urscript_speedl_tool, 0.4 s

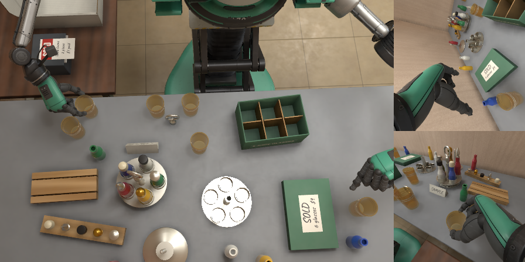R -349 1095 411, 54 84 10, 18 1 -98, 32, tips 15 14 124, 15 78 125, 6 44 64, -10 41 57, -22 41 52. L 452 929 132, 2 81 -58, 100 1 4, 64, tips 15 7 125, 18 -101 125, 6 -44 82, -10 -40 66, -21 -39 59. Base. Camera 1182, 1 96 28, 100 -1 0

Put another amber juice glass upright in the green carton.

speedl(in_tool([0.004, 0.001, -0.002, 0.00, 0.00, 0.00]), a=5) # right
rq_move(210) # right
set_thumb([0.000, 0.000, 0.000]) # right
set_index([0.000, 0.000, 0.000]) # right
set_middle([0.000, 0.000, 0.000]) # right
set_ring([-0.002, 0.004, -0.003]) # right
set_little([-0.001, 0.004, -0.004]) # right
speedl(in_tool([0.001, 0.002, 0.003, 0.00, 0.00, 0.00]), a=5) # left
rq_move(74) # left
set_thumb([0.000, -0.007, 0.003]) # left
set_index([-0.006, 0.017, 0.005]) # left
set_middle([0.000, 0.002, -0.004]) # left
set_ring([0.000, 0.000, 0.000]) # left
set_little([0.000, 0.000, 0.000]) # left
set_base([0.000, 0.000, 0.000])
